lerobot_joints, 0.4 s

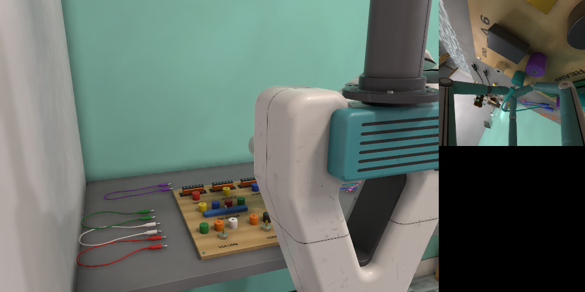R joints 102 32 -130 117 76 -103 86, 496 -323 31, 0 -74 -67, 100 1 0, 5, tips 0 -12 166, 4 6 165, -5 5 165. Torso joints 334. Base. Camera -292 259 516, 91 -28 -31, -29 -96 -1
{"j1.pos": 101.6, "j2.pos": 32.2, "j3.pos": -130.5, "j4.pos": 117.3, "j5.pos": 75.7, "j6.pos": -103.1, "j7.pos": 86.0, "grip.pos": 3, "thumb_x.pos": 0.0, "thumb_y.pos": -12.0, "thumb_z.pos": 165.8, "index_x.pos": 3.8, "index_y.pos": 5.6, "index_z.pos": 165.0, "middle_x.pos": -5.2, "middle_y.pos": 5.4, "middle_z.pos": 165.2, "t1.pos": 334.1, "forward.pos": 0.0, "left.pos": 0.0, "turn_left.pos": 0.0}

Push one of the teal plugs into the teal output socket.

{"j1.pos": 102.0, "j2.pos": 32.8, "j3.pos": -129.1, "j4.pos": 117.7, "j5.pos": 76.7, "j6.pos": -101.9, "j7.pos": 85.3, "grip.pos": 1, "thumb_x.pos": 0.0, "thumb_y.pos": 2.3, "thumb_z.pos": 157.7, "index_x.pos": -3.5, "index_y.pos": -8.0, "index_z.pos": 157.6, "middle_x.pos": 5.4, "middle_y.pos": -7.2, "middle_z.pos": 154.8, "t1.pos": 333.8, "forward.pos": -0.1, "left.pos": -0.2, "turn_left.pos": 0.0}
